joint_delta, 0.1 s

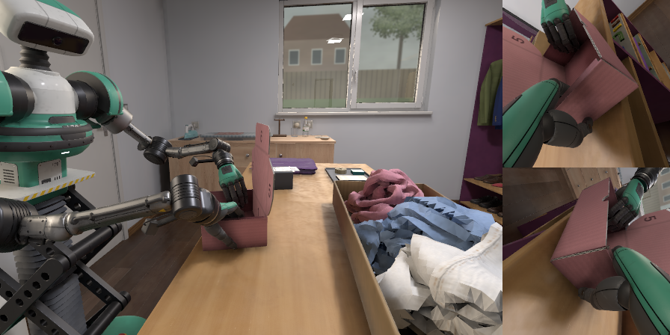R joints 39 19 -20 76 71 -74 -97, 585 -101 816, 44 21 -87, -19 97 14, 5, tips 15 47 124, 20 66 124, 4 68 124, -12 70 122, -27 72 109. L joints 34 39 -31 96 71 -61 -54, 538 147 819, 26 -4 -97, -28 95 -12, 5, tips 16 -50 120, 21 -69 125, 4 -70 125, -13 -71 122, -28 -81 110. Torso joints 245. Base. Camera 709 -684 1131, -13 97 -21, 99 13 -1

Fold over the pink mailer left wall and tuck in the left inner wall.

R490497498492496516478495t504528485i500493499m500497499r500496499l500498500 L467507497523460555483495t501497500i500502500m500501499r501503499l500499500 T499
